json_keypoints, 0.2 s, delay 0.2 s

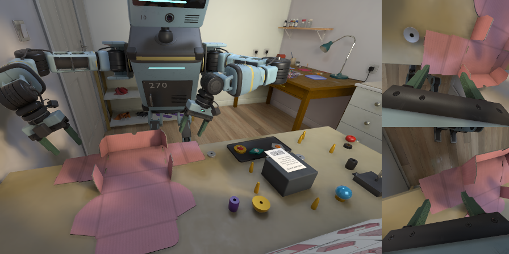R 517 -353 92, -6 35 -93, -16 92 36, 75. L 445 91 93, 7 -37 -93, 16 -91 37, 75. Base. Camera 1083 19 476, -86 10 -49, 10 99 2
{"right": {"points": [523.6, -395.5, 204.3, 524.6, -396.8, 75.3, 509.3, -309.7, 109.1]}, "left": {"points": [436.3, 134.8, 203.9, 452.5, 47.5, 110.3, 437.4, 134.2, 74.9]}, "base": [0.0, 0.0, 0.000]}

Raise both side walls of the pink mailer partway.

{"right": {"points": [487.2, -433.3, 157.2, 487.8, -436.8, 28.3, 472.6, -349.1, 60.6]}, "left": {"points": [390.8, 157.7, 156.2, 405.9, 72.4, 60.7, 390.5, 159.8, 27.2]}}
